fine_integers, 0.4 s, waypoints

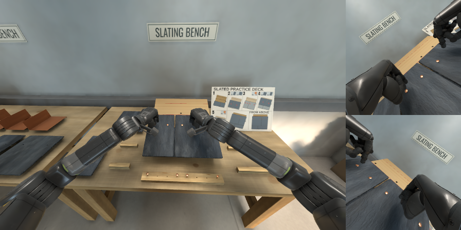R 636 -67 952, 53 20 -82, 77 28 57, 0, tips 21 44 80, 17 47 124, 6 44 75, -10 40 66, -22 38 60. L 634 118 952, 54 -18 -82, -78 26 -57, 0, tips 21 -44 80, 17 -48 124, 6 -44 74, -10 -40 66, -22 -39 60. Base. Head 3 28. Camera 140 5 1330, 83 5 -56, 5 -100 -1
63608,-6725,95228,15550,22217,6953,0,2067,4400,8032,1726,4737,12438,591,4358,7458,-971,4003,6611,-2183,3845,5966,63369,11809,95182,-15800,21991,-6787,0,2089,-4382,8030,1723,-4758,12443,592,-4360,7442,-980,-4013,6624,-2243,-3877,5958,0,0,0,513,4885

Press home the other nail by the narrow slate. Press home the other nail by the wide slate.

64041,-2241,93582,15563,22221,6902,0,2060,4432,8088,1699,4792,12488,590,4358,7449,-946,3983,6634,-2181,3846,5957,63859,14114,93476,-15802,22005,-6803,0,2095,-4381,8004,1714,-4741,12472,591,-4359,7432,-979,-3996,6647,-2247,-3901,6036,4,-1,1,510,4888
